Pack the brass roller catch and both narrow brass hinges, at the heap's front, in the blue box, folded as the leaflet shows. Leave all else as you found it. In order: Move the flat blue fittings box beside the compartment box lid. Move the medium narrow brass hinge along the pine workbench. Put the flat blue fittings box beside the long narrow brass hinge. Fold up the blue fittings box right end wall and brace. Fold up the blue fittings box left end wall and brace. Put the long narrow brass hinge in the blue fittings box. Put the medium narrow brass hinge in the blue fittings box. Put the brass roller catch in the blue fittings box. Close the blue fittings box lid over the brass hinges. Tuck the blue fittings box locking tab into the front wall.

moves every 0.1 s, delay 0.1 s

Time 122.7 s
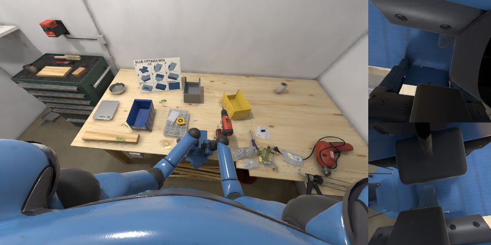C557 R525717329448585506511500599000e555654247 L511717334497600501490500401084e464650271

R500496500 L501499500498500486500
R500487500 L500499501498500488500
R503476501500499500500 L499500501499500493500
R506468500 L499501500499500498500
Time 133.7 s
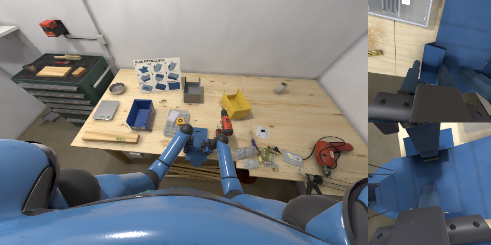C557 R524718331448585506510500599000e555654249 L503711337500600500599500489039e460651269

L497512501
L498507501
hold
hold
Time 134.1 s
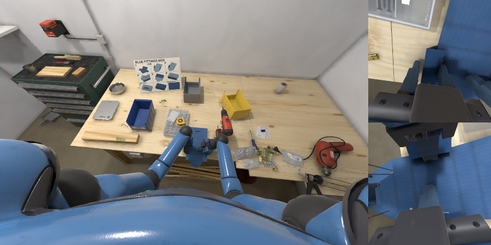C557 R524717331448585506510500599000e555654249 L502716337500600500599500489039e460651269

L501500501500500500491
hold
hold
hold
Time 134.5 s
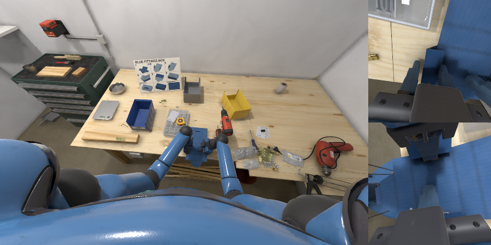C557 R524717331448585506510500599000e555654250 L502716337500600500599500489039e460651269

hold
L500501500
L501501500500500500494
L502501500
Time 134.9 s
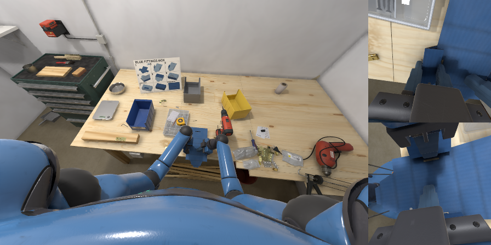C557 R524717331448585506510500599000e555654250 L502716337500600500599500489030e460651269

L503501500500500500495
L504501500
L504501500499500500495
L503500501
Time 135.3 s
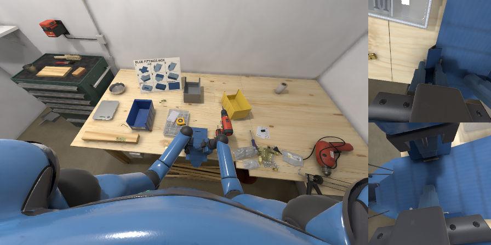C557 R524717331448585506510500599000e555654250 L504716336500600500599500489020e460651269

L504500501500500500494
L505501501
L505501500
L506501500
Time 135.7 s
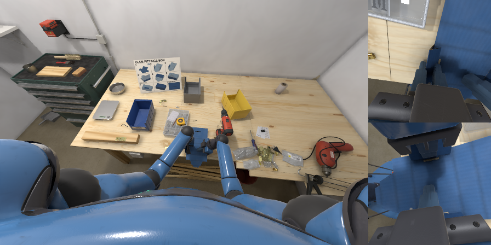C557 R525718331448585506510500599000e555654249 L505716336500600500599500490016e461651270

L506501500
L505501500
L503501501
hold
